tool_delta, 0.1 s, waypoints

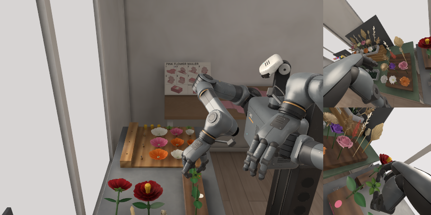R 117 655 811, -1 100 0, -90 0 -43, 11, tips 17 28 107, 26 68 109, 6 44 69, -13 41 61. L 273 438 599, 0 100 0, 80 1 60, 96, tips 17 13 122, 29 -106 123, 6 -107 125, -18 -107 121. Base. Camera 910, 0 42 91, 100 1 0

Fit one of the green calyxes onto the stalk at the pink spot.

R521497513500500500499t499502499i500499499m500500501r500500500 L500499500500500500500 B500500500
